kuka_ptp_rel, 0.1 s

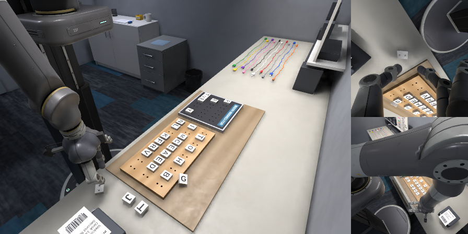R joints 58 62 12 123 37 -6 143, 348 -242 848, 10 9 -99, -64 77 0, 38, tips 0 -31 176, 30 122 159, 0 30 178, -30 124 157. Torso joints 978. Camera 755 -492 1373, -36 71 -60, 90 44 -2

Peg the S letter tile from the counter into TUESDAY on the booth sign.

PTP_REL {A1 -0.13, A2 0.87, A3 -0.81, A4 -1.46, A5 -0.18, A6 0.85, A7 -0.46}
GRIP(38.1)
